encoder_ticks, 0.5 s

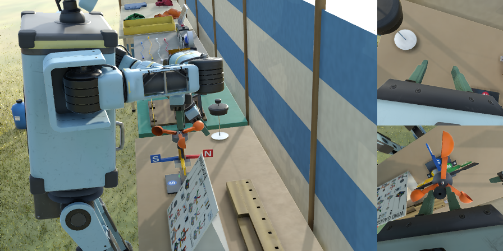R joints 94 -3 -101 94 -95 80 -60, 326 97 963, 1 -1 -100, 38 92 0, 30. L joints 57 57 -82 101 -141 46 50, 476 308 823, 49 -10 -87, -17 -98 2, 60. Torso joints 516. Base. Camera -43 -1413 1644, 23 88 -41, 96 -28 -7
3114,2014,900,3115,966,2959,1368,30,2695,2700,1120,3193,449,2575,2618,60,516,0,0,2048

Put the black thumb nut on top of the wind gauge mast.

3106,1990,896,3095,963,2959,1387,22,2695,2699,1120,3193,449,2575,2618,60,516,0,0,2048
